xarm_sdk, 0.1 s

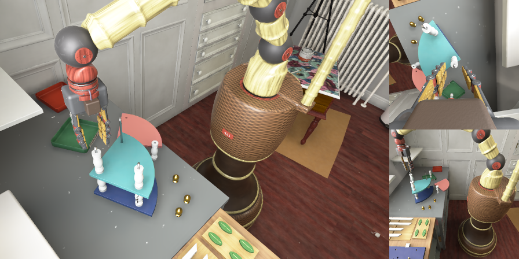R 755 -127 1050, 0 0 -100, 99 -17 0, 46. Base. Camera 994 368 1628, -59 -41 -70, -67 73 14
arm.set_servo_cartesian([754.9, -126.9, 1050.1, 180.0, -0.2, 80.1])
arm.set_gripper_position(294)
base.move(0.0, 0.0, 0.0)

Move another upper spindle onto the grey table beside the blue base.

arm.set_servo_cartesian([755.3, -126.5, 1026.7, 180.0, -0.2, 80.1])
